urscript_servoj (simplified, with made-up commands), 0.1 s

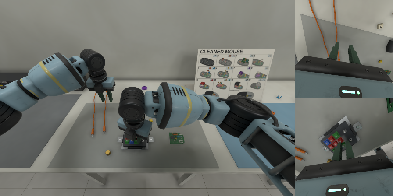R joints 109 7 -83 101 79 -97 115, 417 43 39, 0 1 -100, -39 -92 -1, 12. L joints 113 31 -76 77 81 -98 44, 611 209 80, 1 0 -100, 0 -100 0, 30. Torso joints 352. Base. Head 0 43. Camera 216 0 456, 73 0 -68, 0 -100 0
right: servoj([1.8946, 0.1288, -1.4498, 1.7669, 1.3772, -1.6900, 2.0122])
right: rq_move(226)
left: servoj([1.9775, 0.5492, -1.3266, 1.3488, 1.4143, -1.7109, 0.7739])
left: rq_move(186)
set_torso([0.352])
set_base([0.000, 0.000, 0.0000])
set_head([-0.0013, 0.7510])

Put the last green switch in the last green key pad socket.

right: servoj([1.8935, 0.1277, -1.4506, 1.7657, 1.3760, -1.6890, 2.0120])
right: rq_move(214)
set_base([0.000, 0.000, 0.0002])
set_head([-0.0008, 0.7500])
